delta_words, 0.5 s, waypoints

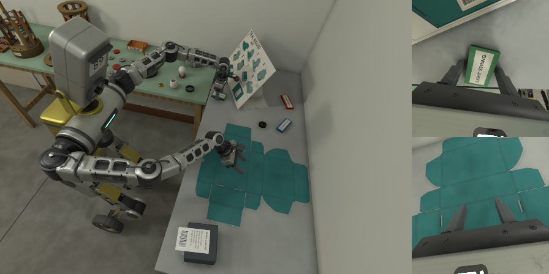R 227 851 510, 69 71 -15, -21 0 -98, 60. L 144 890 1025, 0 100 1, -38 0 -92, 69. Base. Camera 907, 6 79 61, 100 -7 0

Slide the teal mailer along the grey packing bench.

R right 0 L left 30 up 47 near 70 tipnear 5 cw 13 tipright 4 B500500500
